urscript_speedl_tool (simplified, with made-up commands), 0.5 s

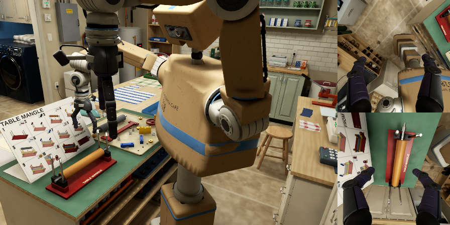R -368 505 1010, -1 100 0, 91 1 -41, 89, tips 0 -53 146, 0 53 147. L -121 205 468, 0 100 0, -36 0 93, 126, tips 0 75 146, 0 -74 147. Base. Camera 725, 2 38 93, 100 -4 0

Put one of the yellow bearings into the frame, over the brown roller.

right: speedl(in_tool([0.209, -0.068, 0.028, 0.00, -0.01, -0.26]), a=5)
right: rq_move(74)
right: set_thumb([0.000, 0.000, 0.000])
right: set_index([0.000, 0.000, 0.000])
left: speedl(in_tool([-0.001, 0.003, 0.000, 0.00, 0.00, 0.00]), a=5)
left: rq_move(0)
left: set_thumb([0.000, 0.000, 0.000])
left: set_index([0.000, 0.000, 0.000])
set_base([0.000, 0.000, 0.000])
